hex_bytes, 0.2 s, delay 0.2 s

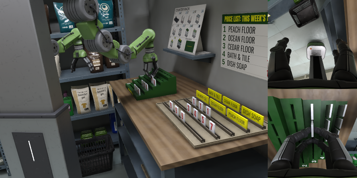R 80 377 1423, 0 100 -1, -97 0 -26, 1, tips 19 -8 147, 18 9 147, -18 5 146, -18 -6 146. L -410 336 1594, 0 100 0, 98 0 -19, 126, tips 18 74 147, 18 -74 147, -18 -74 147, -18 74 147. Base. Camera 503, -3 31 95, 100 9 0

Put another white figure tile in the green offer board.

8047F9842800800800FFF800800800800800800800800800800800800800800800800800800000800800800800800800800800800800800800800800800
